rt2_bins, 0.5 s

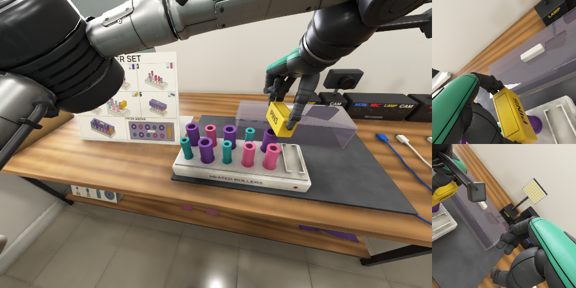R 478 -290 289, 0 0 -100, 94 34 0, 30, tips 15 25 125, 24 70 126, 6 69 125, -10 40 66, -21 39 60. L 543 -68 174, -6 12 -99, -98 -20 3, 85, tips 15 2 124, 24 -98 125, 6 -98 125, -10 -42 56, -22 -41 51. Base. Camera 231 18 357, 71 17 -69, 18 -98 -6

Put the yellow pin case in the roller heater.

0 128 128 128 128 128 128 176 128 128 128 128 128 128 128 128 128 128 128 128 128 128 128 103 94 98 133 130 92 68 128 128 128 128 128 128 128 128 128 128 128 128 128 128 128 128 128 128
